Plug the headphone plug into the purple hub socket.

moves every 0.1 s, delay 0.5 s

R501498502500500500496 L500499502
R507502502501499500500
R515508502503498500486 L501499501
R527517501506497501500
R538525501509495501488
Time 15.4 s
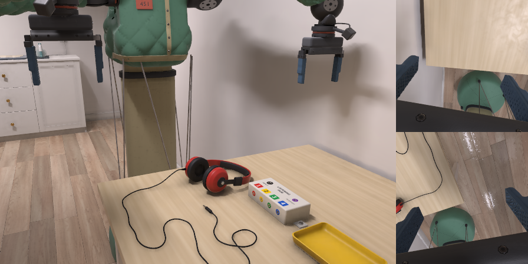C518 R435525416500600500405500470110e331480488 L592537498500600500405500470110e496402521

R546530502510494501500
R550534502511494501487
R552536503511495502500
R552537503511495503485
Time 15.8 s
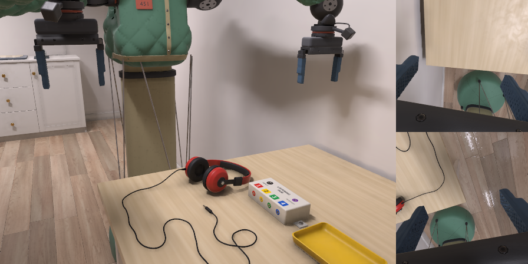C518 R441529416500600505406501467096e337483485 L592537498500600500405500470110e497402521

R551536503511496503500
R551537503510496503484
R550538503509497503500
R548538503508498504500
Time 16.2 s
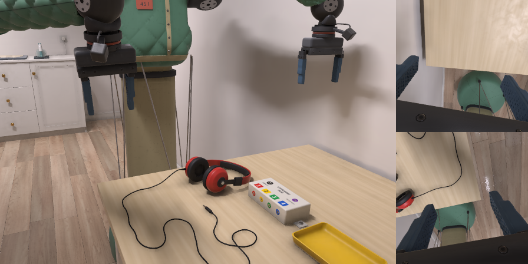C518 R461544417496598521409505460071e359490479 L592537497500600500405500470110e496402521

R547540504507498504500
R545541504506498505500
R538538505504498505500e594504517
R529532505501498504500
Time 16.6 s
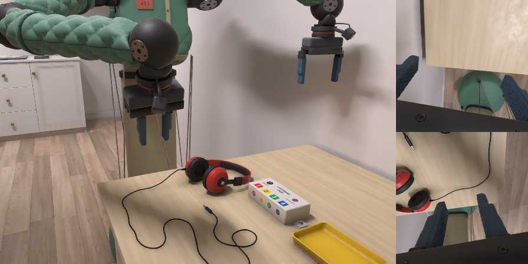C518 R482560417490593536411508456040e388497476 L592537498500600500405500470110e496402521

R521527504499498504500
R515527507499496504500
R508523509499495504500
R500513508498496503500
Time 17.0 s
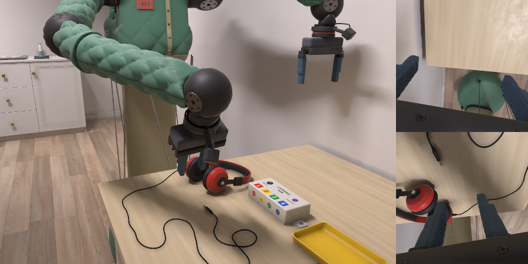C518 R503580419482587546411506454040e421501481 L592537497500600500405500470110e495402521

R498504506
L498498501
R497497506
L499498501
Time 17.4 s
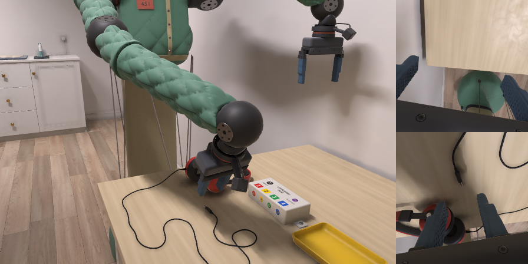C518 R509590420476586545413501450040e442503488 L592537498500600500405500470110e495402521

hold
R497497506500500500482
R496503506499500499500
R495512506498500498500
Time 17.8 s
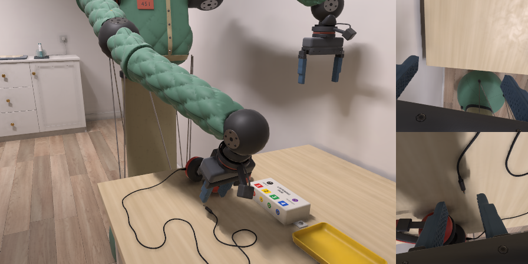C518 R509592420474586543414500448040e444504489 L592537498500600500405500470110e495402521

R494516506497500498500
R495514506
R495510505
R497507507499500499500
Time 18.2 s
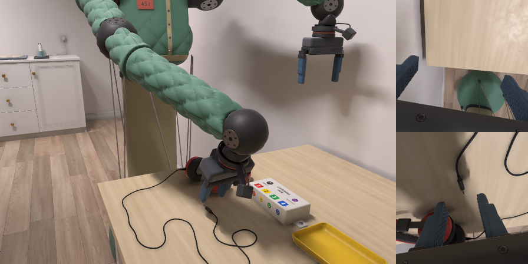C518 R509593420474587542414500448037e443504489 L592537498500600500405500470110e495402521

R496503507
R496500505
R498498504500500500500
R498497504500500500478
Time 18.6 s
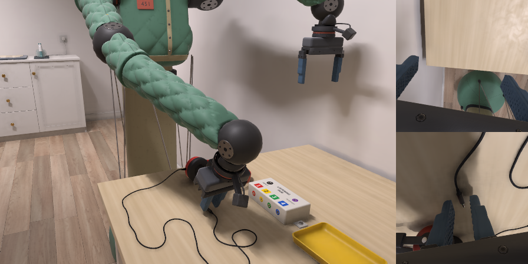C518 R508600421476588540414500448022e442507490 L592537498500600500405500470110e496402521

hold
R497497505
hold
hold
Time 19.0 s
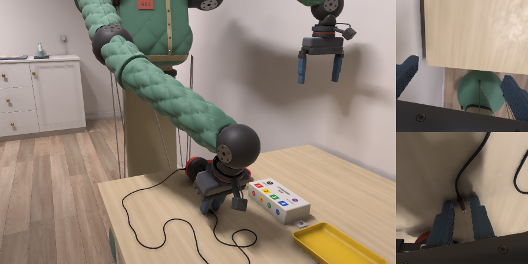C518 R508602421476588540414500448022e441508490 L592537498500600500405500470110e496402521

hold
R498484504e515492503
R498472503499500500500
R499470501494499501500
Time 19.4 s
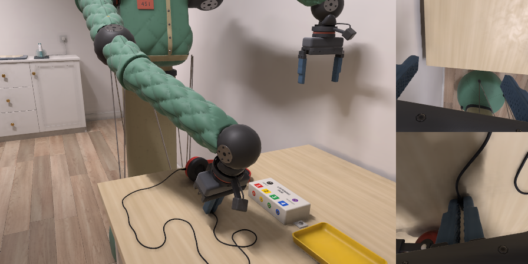C518 R508602421476588540414500448007e441508490 L592537498500600500405500470110e495402521

R501479501490498503500
R506480501483497506500
R512477500477497507500
R519476500472499505500
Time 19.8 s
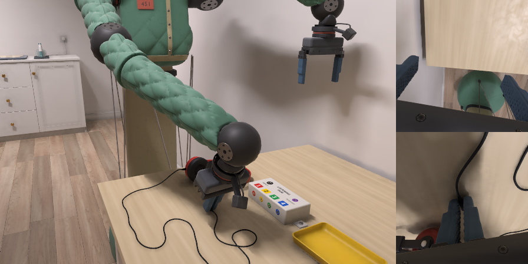C518 R508597421476589539415499448007e436505486 L592537498500600500405500470110e495402521

R526476499469501503500
R531479497468503500500
R536482497468504497500
R539486497469505494500
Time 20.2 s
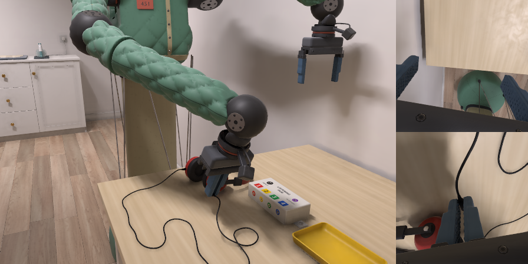C518 R510588421468593517417481447007e427497481 L592537498500600500405500470110e496402521

R542488497469506491500
R541493497470505488500
R542496497470504485500e529513513
R538500497472503484500e528519514
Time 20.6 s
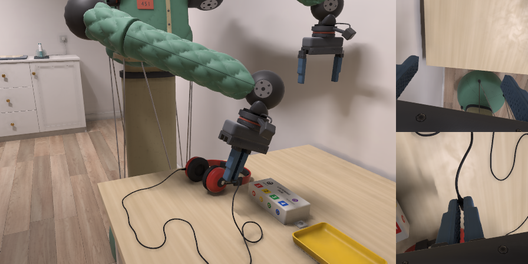C518 R523580420467591475416460465007e429487479 L592537498500600500405500470110e495402521

R535503499474502482500e523521515
R527506501476499481500e518518511
R518508501479497481500e514509508
R509508501485496485500e508508506
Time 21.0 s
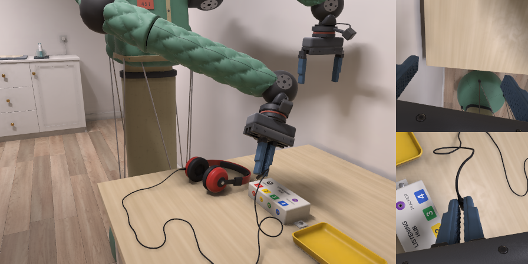C518 R541577418478576439407465489007e439486482 L592537498500600500405500470110e495402521

R502505502490496489500e503510504
R498504502495498494500
hold
hold
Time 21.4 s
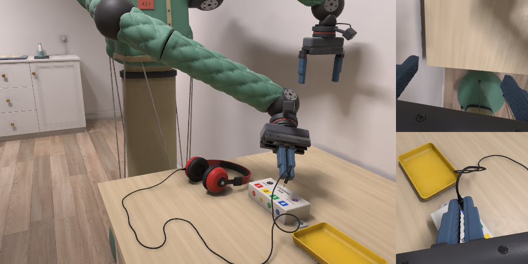C518 R554580418498552415400492497007e445490485 L593537498500600500405500470110e495402521

R499498501
hold
hold
R498497501
